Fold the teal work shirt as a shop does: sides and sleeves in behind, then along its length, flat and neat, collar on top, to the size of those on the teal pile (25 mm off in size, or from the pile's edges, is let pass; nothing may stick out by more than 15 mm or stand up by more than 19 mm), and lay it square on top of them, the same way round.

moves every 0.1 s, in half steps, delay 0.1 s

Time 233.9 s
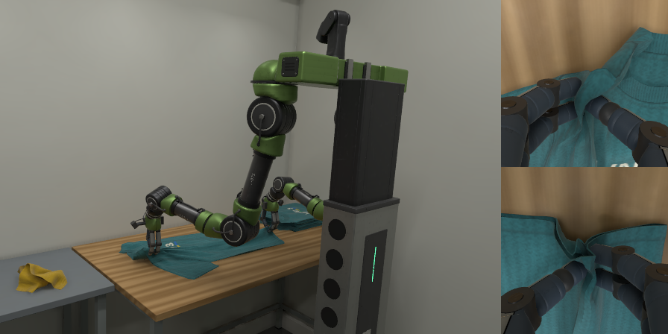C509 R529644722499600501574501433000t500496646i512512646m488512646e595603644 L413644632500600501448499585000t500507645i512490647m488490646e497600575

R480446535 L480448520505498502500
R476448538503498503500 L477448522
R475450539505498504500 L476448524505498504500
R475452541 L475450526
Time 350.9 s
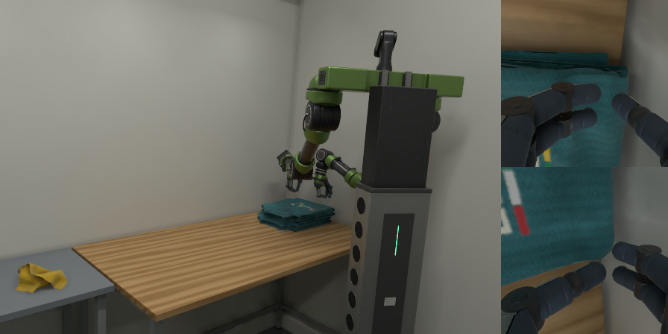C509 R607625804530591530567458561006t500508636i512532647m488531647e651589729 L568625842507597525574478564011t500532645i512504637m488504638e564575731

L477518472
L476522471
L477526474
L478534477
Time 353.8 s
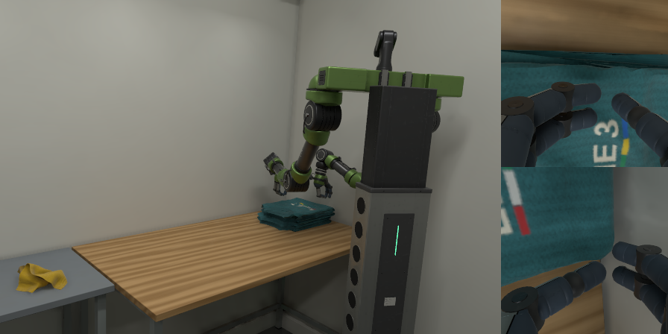C509 R607625804530591530567458561006t500508636i512532647m488531647e651589729 L548627822507596525574478564011t500532645i512504637m488504638e557587715

L447496443
L446498445
L446500445
L448500446
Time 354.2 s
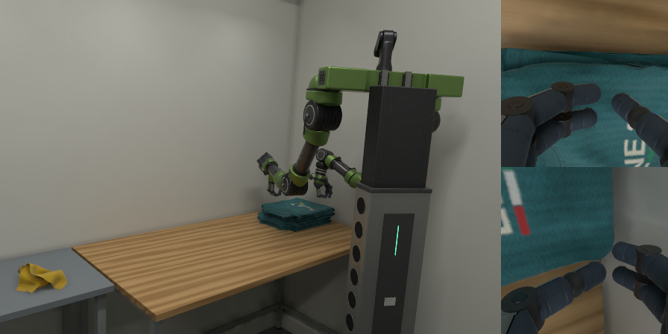C509 R607625804530591530567458561006t500508636i512532647m488531647e651589729 L539626814507597525574478564011t500532645i512504637m488504638e555590709

L450502446
L451504449
L457506454
L463506461
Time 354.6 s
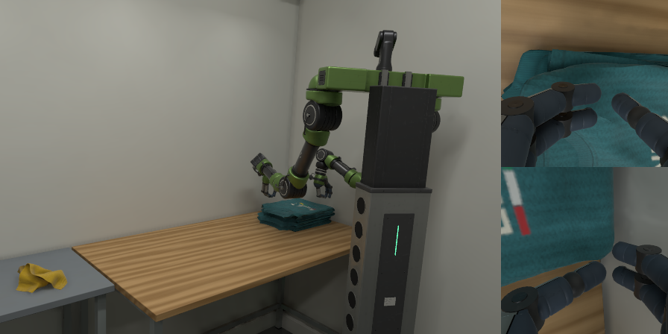C509 R607625804530591530567458561006t500508636i512532647m488531647e651589729 L531627806507597525574478564011t500532645i512504637m488504638e553592704

L474504471
L481502478
hold
hold
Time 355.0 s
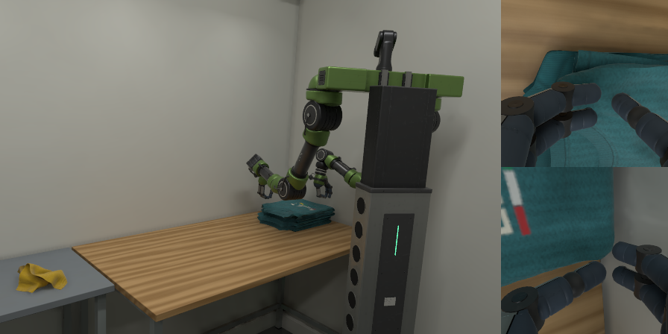C509 R607625804530591530567458561006t500508636i512532647m488531647e651589730 L527628802507597525574478564011t500532645i512504637m488504638e552593702

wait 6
L503498499
hold
hold
L503498499t500499500i500466509m500466509
L504498500t500507500i500458509m500458509
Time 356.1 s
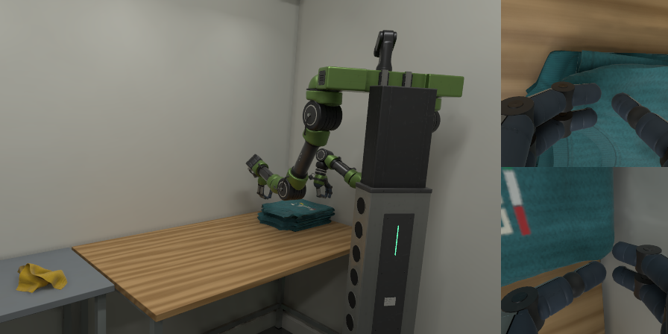C509 R607625804530591530567458561006t500508636i512532647m488531647e651589730 L527628802507597525574478564016t500532645i512499640m488499640e552593702

L506498501t500516500i500461508m500461508
L508498501t500521500i500465501m500465501
L510498502499500497500i500478500
L510498502m500486499
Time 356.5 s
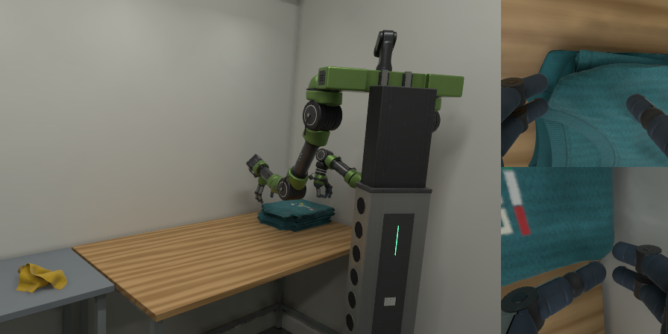C509 R607625804530591530567458561006t500508636i512532647m488531647e651589730 L528628803507597525574478564081t500551646i512453647m488453647e552593703

L513498501
L514500502496500498500
L516500503t500501500
L518500504497500497500
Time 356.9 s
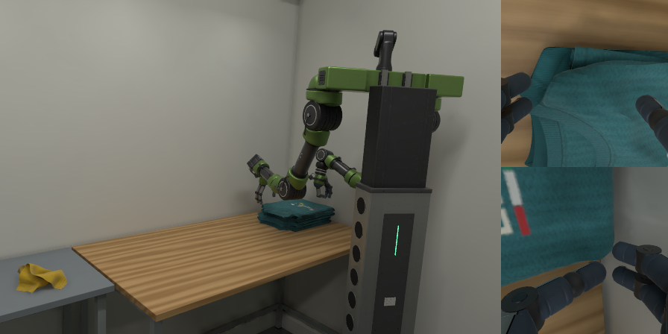C509 R607625804530591530567458561006t500508636i512532647m488531647e651589730 L530628803509597523574478564089t500554646i512448647m488448647e552592703

L518498504497500497500
L518498504497500497500
L518498504497500497500
L518500504497500497500
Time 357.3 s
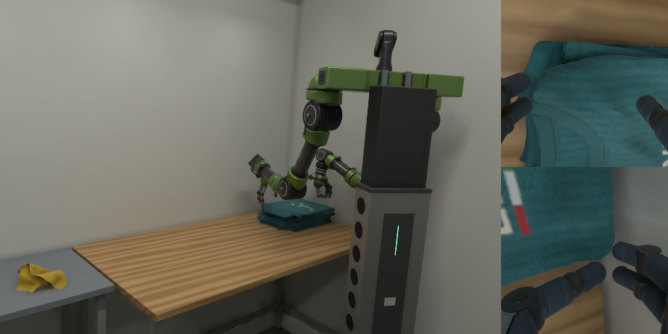C509 R607625804530591530567458561006t500508636i512532647m488531647e651589729 L532628804510597522573478564089t500554646i512448647m488448647e552592704

L518500504497500497500
L518502504497500497500
L518504504497500497500
L519506502495500496500
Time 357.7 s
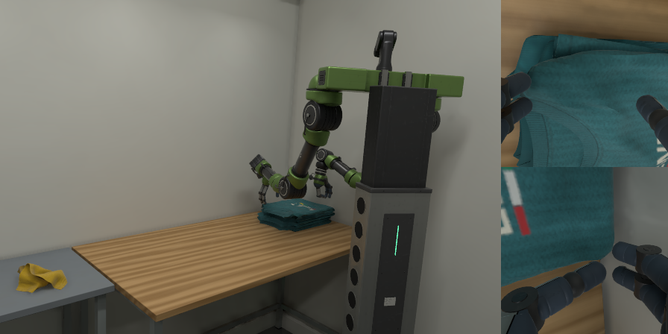C509 R607625804530591530567458561006t500508636i512532647m488531647e651589729 L535629805512597520573477565089t500554646i512448647m488448647e553592705

L519508502
L517508501495500496500
L513510500495500496500
L511512500
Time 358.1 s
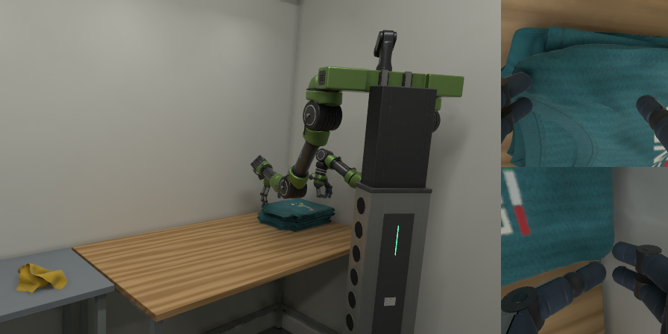C509 R607625804530591530567458561006t500508636i512532647m488531647e651589729 L537631805515597518572477565089t500554646i512448647m488448647e553591706

L507514499
L504514500498500499500
L503512499
L501514498
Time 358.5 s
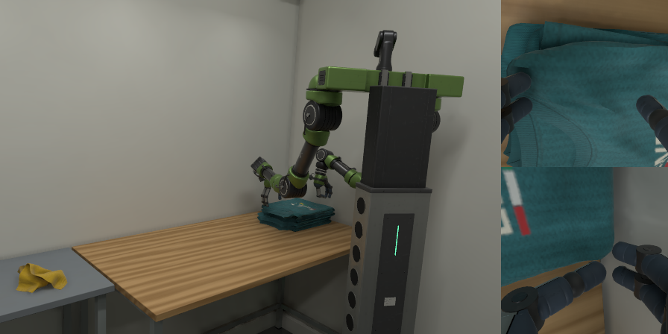C509 R607625804530591530567458561006t500508636i512532647m488531647e651589729 L538633805515597517572477566089t500554646i512448647m488448647e553591706

L501514498
L501514498
L503512499
L503510499
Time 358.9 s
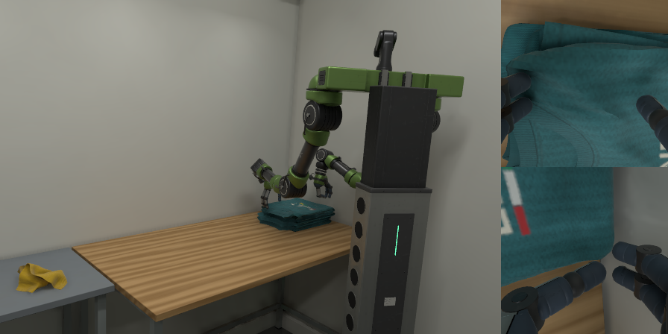C509 R607625804530591530567458561006t500508636i512532647m488531647e651589729 L538635805515597516572478566089t500554646i512448647m488448647e553591706

L503508497
L502506496
L502506496
L501504498
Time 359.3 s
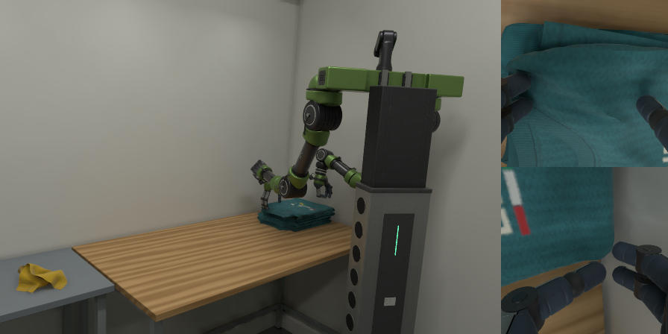C509 R607625804530591530567458561006t500508636i512532647m488531647e651589729 L538637805515597516572478566089t500554646i512447647m488448647e553591706

hold
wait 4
L503500499
L503502499
hold
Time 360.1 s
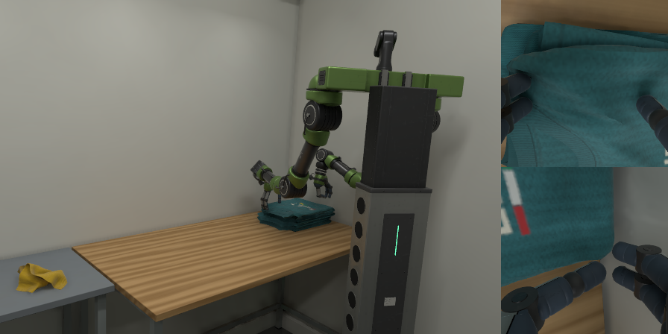C509 R607625804530591530567458561006t500508636i512532647m488531647e651589729 L538637805515597516572478566089t500554646i512448647m488448647e553591706

L500502500
Lm500499500
L497500503
L496500505
L495500506i500499500
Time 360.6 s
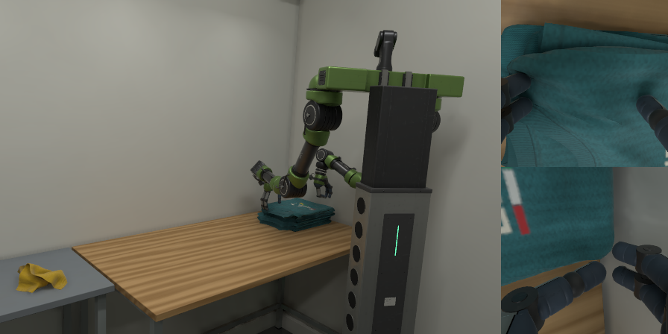C509 R607625803530591530567458561006t500508636i512532647m488531647e651589730 L537638806515598516572478566089t500554646i512447647m488447647e553591707

L495500506
L495498506
L493498506
L493500506m500499500
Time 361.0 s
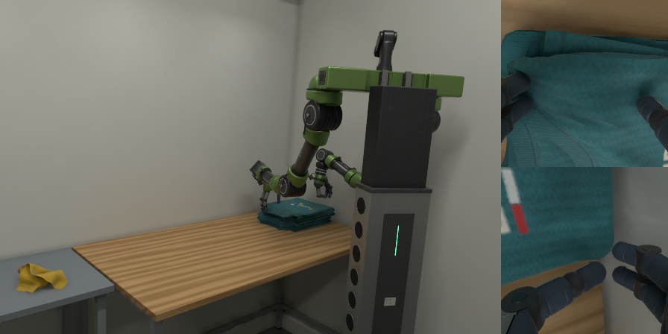C509 R607625804530591530567458561006t500508636i512532647m488531647e651589730 L537637807515598516572478566090t500554646i512447647m488447647e552590708

L495500506
Li500499499
L498498504
hold
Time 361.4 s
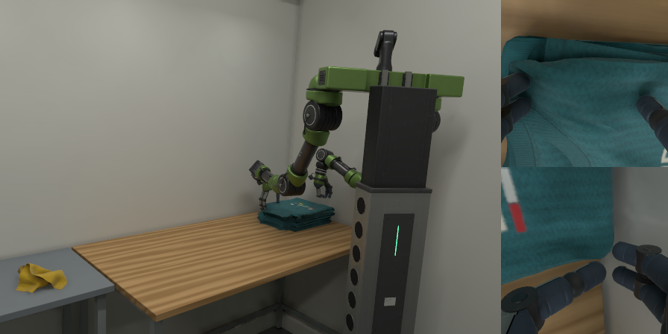C509 R607624803530591530567458561006t500508636i512532647m488531647e651589730 L536638808515598516572478566090t500554646i512447646m488447646e552589709

Li500501500
hold
Li500501501
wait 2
L501496498
L501492498
